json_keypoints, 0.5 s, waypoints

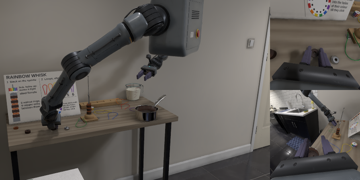R 288 -250 246, 7 96 -29, 100 -5 7, 43. L 608 217 20, 45 -58 -68, -79 -62 0, 26. Base. Camera -413 1264 617, 43 -86 -26, -89 -45 2
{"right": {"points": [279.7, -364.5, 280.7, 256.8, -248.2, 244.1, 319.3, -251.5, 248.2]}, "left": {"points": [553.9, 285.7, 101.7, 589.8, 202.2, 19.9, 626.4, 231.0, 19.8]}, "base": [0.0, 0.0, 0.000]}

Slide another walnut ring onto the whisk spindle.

{"right": {"points": [279.8, -364.4, 280.6, 256.9, -248.1, 244.1, 319.3, -251.4, 248.2]}, "left": {"points": [552.6, 276.7, 147.1, 595.5, 199.5, 65.3, 611.8, 211.2, 65.2]}, "base": [-0.1, -0.1, 0.000]}
